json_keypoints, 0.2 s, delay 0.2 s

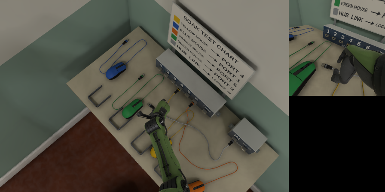R 495 -475 28, 31 10 -95, 41 -91 3, 13, tips 18 27 106, 17 67 108, 6 43 74, -10 40 66. Base. Camera 130 -246 1376, 32 -14 -94, -44 -90 -1
{"arm": {"points": [458.1, -486.8, 141.7, 488.5, -459.7, 27.6, 501.8, -489.6, 28.8], "thumb": [17.6, 27.1, 106.3], "index": [17.3, 66.6, 107.8], "middle": [6.4, 43.1, 74.3], "ring": [-10.1, 40.2, 65.6]}, "base": [0.0, 0.0, 0.000]}

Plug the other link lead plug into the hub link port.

{"arm": {"points": [479.7, -484.4, 119.0, 507.8, -454.4, 5.0, 521.6, -484.3, 5.3], "thumb": [17.6, 26.9, 106.3], "index": [16.7, 66.4, 107.7], "middle": [6.4, 43.4, 74.0], "ring": [-10.1, 40.4, 65.3]}}
